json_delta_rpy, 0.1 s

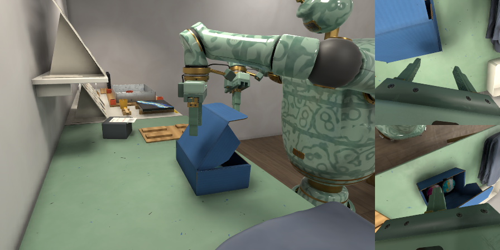R 384 -90 192, 17 42 -89, -3 91 42, 0. L 597 97 202, -1 3 -100, 42 91 2, 81. Base. Camera 783 661 391, -26 -92 -30, -96 27 2

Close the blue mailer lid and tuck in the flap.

{"right": {"position": {"x": -1.1, "y": 22.0, "z": 2.0}, "rotation": {"roll": -0.1, "pitch": -2.5, "yaw": -0.3}}, "left": {"position": {"x": -0.8, "y": -17.7, "z": -0.2}, "grip": 0.77}}
